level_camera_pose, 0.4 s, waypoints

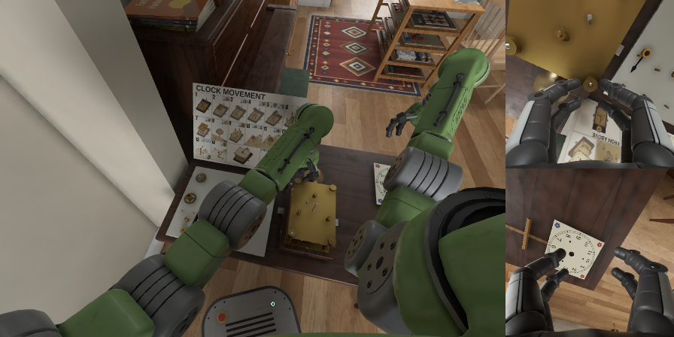R 484 542 473, 0 100 0, -21 0 98, 69, tips 18 -43 146, 18 43 147, -18 43 147, -18 -43 147. L 149 631 403, 0 100 0, -97 0 -22, 28, tips 19 22 147, 18 -22 147, -18 -21 147, -18 22 147. Base. Camera 746, 0 82 57, 100 0 0
R621635368500600500479500598069t500500500i500500500m500500500r500500500 L537658351500600500403500478028t500500500i500500500m500500500r500500500 B500500500

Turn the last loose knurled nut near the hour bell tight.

R621636368500600500479500598069 L534658348500600500458500409028m500501499
